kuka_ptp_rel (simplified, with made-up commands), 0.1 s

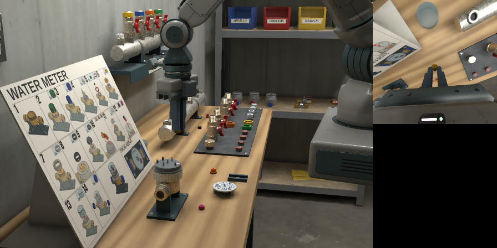R joints -43 32 -20 108 15 42 28, 487 226 100, 0 0 -100, -23 -97 0, 11. Torso joints 509. Camera 54 1193 401, 38 -89 -27, -92 -39 -1

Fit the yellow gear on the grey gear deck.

PTP_REL {A1 -3.61, A2 0.72, A3 -1.11, A4 -1.84, A5 0.97, A6 1.43, A7 8.32}
GRIP(9.4)
